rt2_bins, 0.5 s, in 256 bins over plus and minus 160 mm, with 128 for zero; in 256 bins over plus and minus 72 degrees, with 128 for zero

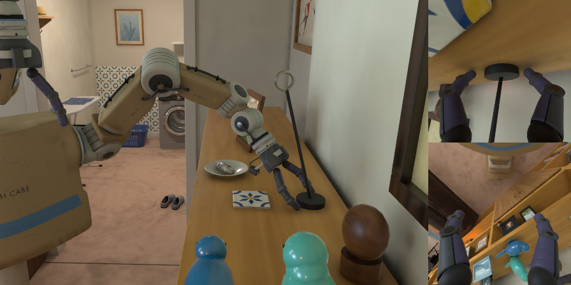R 284 8 1622, 0 0 -100, 0 100 0, 126, tips 0 -74 146, 0 74 147. L 502 572 1382, 67 17 -72, -24 97 0, 89, tips 0 53 146, 0 -52 147. Camera 980 -194 1797, -69 66 -30, 69 72 1

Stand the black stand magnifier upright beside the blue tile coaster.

0 128 128 128 128 128 128 0 128 128 128 128 128 128 134 134 127 128 130 82 76 128 128 128 128 128 128
